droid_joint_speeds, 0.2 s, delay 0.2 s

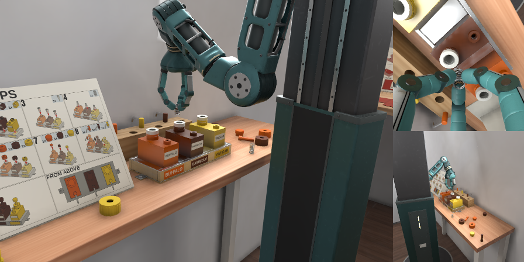R joints 71 2 125 -40 -109 -125, 112 -304 166, 1 0 -100, 83 56 1, 10, tips 0 -12 152, 12 7 151, -12 7 151. Torso joints 813. Base. Camera 625 513 397, -55 -78 -30, -82 57 4

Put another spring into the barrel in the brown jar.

[0.04, -0.02, -0.08, 0.04, 0.10, 0.04, 1.00, 0.000, 0.000, 0.000, 0.000, 0.002, 0.005, -0.005, 0.000, 0.000, 0.000, 0.000, 0.000, 0.00]
